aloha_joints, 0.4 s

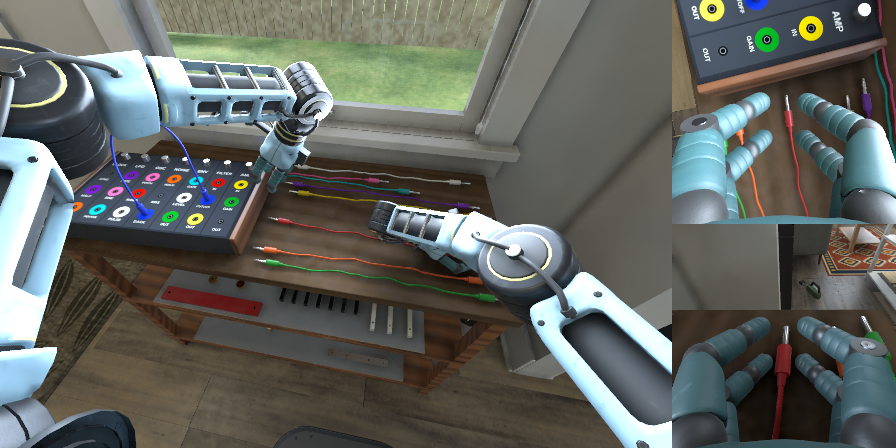R joints 81 -8 -135 40 -107 109 49, 544 -229 27, 0 -94 -34, -100 0 0, 21, tips 19 -19 131, 19 19 131, -19 18 131, -19 -18 131. L joints 113 23 -122 76 -87 91 35, 574 238 156, 10 46 -88, 98 -21 0, 22, tips 19 19 131, 19 -19 131, -19 -19 131, -19 19 131. Torso joints 598. Base. Camera 132 15 537, 66 12 -75, 18 -98 0
[1.980, 0.409, -2.123, 1.335, -1.518, 1.584, 0.603, 0.19, 0.019, 0.019, 0.131, 0.019, -0.019, 0.131, -0.019, -0.019, 0.131, -0.019, 0.019, 0.131, 1.406, -0.139, -2.356, 0.692, -1.872, 1.902, 0.863, 0.19, 0.019, -0.019, 0.131, 0.019, 0.019, 0.131, -0.019, 0.018, 0.131, -0.019, -0.018, 0.131, 0.598, 0.000, 0.000, 0.000]

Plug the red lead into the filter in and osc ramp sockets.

[1.978, 0.407, -2.123, 1.331, -1.518, 1.584, 0.601, 0.19, 0.019, 0.019, 0.131, 0.019, -0.019, 0.131, -0.019, -0.018, 0.131, -0.019, 0.019, 0.131, 1.403, -0.139, -2.356, 0.690, -1.877, 1.899, 0.862, 0.10, 0.019, -0.014, 0.131, 0.019, 0.014, 0.131, -0.019, 0.013, 0.131, -0.019, -0.013, 0.131, 0.598, 0.000, 0.000, 0.000]
